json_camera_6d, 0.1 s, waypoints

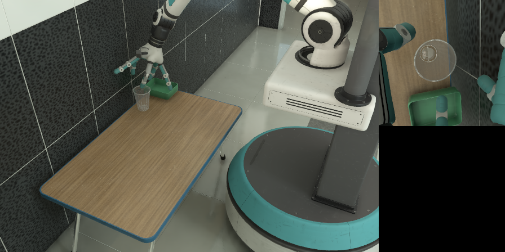R -189 -188 1488, -38 83 41, -14 -49 86, 104, tips 0 -60 147, 108 -35 134, 35 48 147, -35 48 147, -113 -37 129. Camera 1200, 0 -80 -60
{"arm": {"position": [-0.189, -0.188, 1.488], "rotation": [-0.912, -0.274, -0.306, -0.143, -0.487, 0.861], "gripper": 0.104, "thumb": [0.000, -0.060, 0.147], "index": [0.108, -0.035, 0.134], "middle": [0.035, 0.048, 0.147], "ring": [-0.035, 0.048, 0.147], "little": [-0.113, -0.037, 0.129]}}

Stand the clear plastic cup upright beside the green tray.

{"arm": {"position": [-0.172, -0.225, 1.451], "rotation": [-0.913, -0.272, -0.305, -0.144, -0.485, 0.863], "gripper": 0.104, "thumb": [0.000, -0.061, 0.147], "index": [0.112, -0.036, 0.130], "middle": [0.035, 0.048, 0.147], "ring": [-0.035, 0.048, 0.147], "little": [-0.112, -0.037, 0.130]}}
